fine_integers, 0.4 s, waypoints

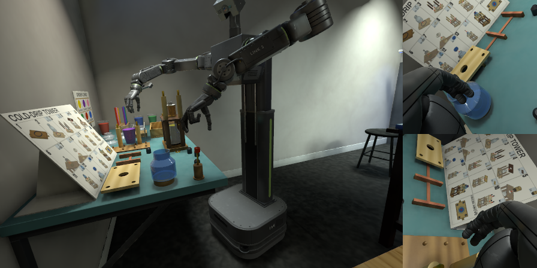R 592 -248 947, -1 0 -100, 79 62 -1, 38, tips 13 14 104, 20 65 106, 5 65 106, -8 34 55, -18 33 50. L 503 299 905, 0 0 -100, -87 50 0, 65, tips 13 0 105, 20 -78 105, 5 -78 105, -8 -34 55, -18 -33 50. Base. Camera 803 832 1032, -49 -84 -24, -85 52 -7
59175,-24825,94726,-13729,-28184,38,3844,1295,1361,10426,2001,6460,10552,492,6470,10558,-807,3402,5540,-1792,3276,4990,50274,29899,90497,15710,-27170,-5,6522,1256,-26,10481,1983,-7793,10549,530,-7825,10545,-807,-3374,5543,-1793,-3300,4978,0,0,0

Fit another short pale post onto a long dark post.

59292,-25141,84645,-13260,-28452,-9,3791,1306,1369,10427,1983,6412,10549,489,6468,10556,-810,3422,5538,-1773,3280,4999,50265,29911,90510,15706,-27168,-3,6534,1260,-32,10482,1980,-7811,10547,522,-7781,10542,-809,-3376,5554,-1737,-3309,4911,-24,-6,0
